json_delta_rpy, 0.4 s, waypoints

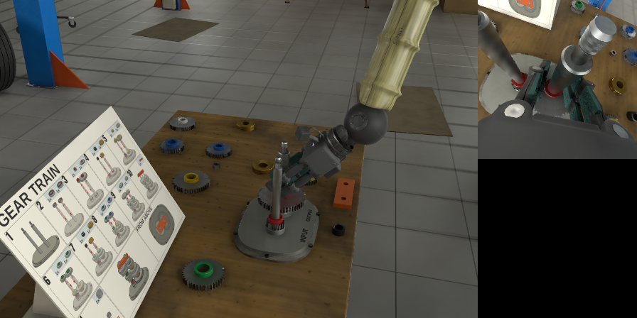R 756 -115 93, 70 -16 -69, -23 -97 -1, 36. Base. Camera 885 859 688, -3 -88 -48, -100 3 1

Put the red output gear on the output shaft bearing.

{"arm": {"position": {"x": -1.5, "y": -0.1, "z": -21.3}, "rotation": {"roll": 0.0, "pitch": 0.1, "yaw": 0.0}, "grip": 0.21}}
